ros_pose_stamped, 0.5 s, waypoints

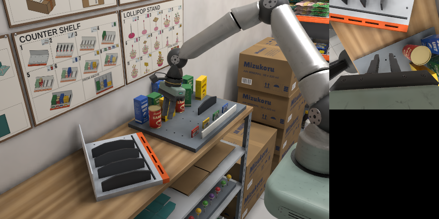R 592 36 116, 7 23 -97, 95 -31 -1, 26. Base. Camera -77 885 688, 56 -69 -45, -79 -61 -3
pose: {position: {x: 0.5923, y: 0.0363, z: 0.1156}, orientation: {x: -0.803, y: -0.583, z: -0.094, w: 0.072}}
gripper: {position: 0.0260}
base: {forward: 0.0000, left: 0.0000, turn_left: 0.000}

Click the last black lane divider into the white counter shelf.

pose: {position: {x: 0.5786, y: -0.1495, z: 0.1134}, orientation: {x: -0.741, y: -0.650, z: -0.124, w: 0.110}}
